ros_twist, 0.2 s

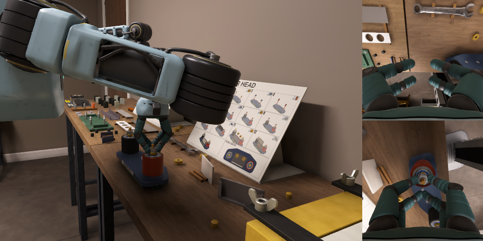R 333 -78 107, 0 0 -100, -97 26 0, 12, tips 16 -14 130, 19 15 131, -19 4 128, -19 -5 128. L 423 261 206, 0 -1 -100, 2 -100 1, 24, tips 19 20 109, 19 -20 109, -19 -19 109, -19 20 109. Base. Camera 62 -745 334, 46 86 -21, 88 -47 3

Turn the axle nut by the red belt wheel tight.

right_twist: {linear: {x: -0.001, y: 0.002, z: 0.003}, angular: {x: 0.00, y: 0.00, z: 0.00}}
right_gripper: {position: 0.006}
right_thumb: {thumb_x: -0.015, thumb_y: -0.133, thumb_z: 0.073}
right_index: {index_x: 0.008, index_y: 0.198, index_z: 0.145}
right_middle: {middle_x: 0.000, middle_y: 0.150, middle_z: 0.123}
right_ring: {ring_x: 0.000, ring_y: -0.155, ring_z: 0.121}
left_twist: {linear: {x: 0.000, y: 0.000, z: 0.000}, angular: {x: 0.00, y: 0.00, z: 0.00}}
left_gripper: {position: 0.024}
left_thumb: {thumb_x: 0.000, thumb_y: 0.000, thumb_z: 0.000}
left_index: {index_x: 0.000, index_y: 0.000, index_z: 0.000}
left_middle: {middle_x: 0.000, middle_y: 0.000, middle_z: 0.000}
left_ring: {ring_x: 0.000, ring_y: 0.000, ring_z: 0.000}
cmd_vel: {linear: {x: 0.000, y: 0.000}, angular: {z: 0.00}}
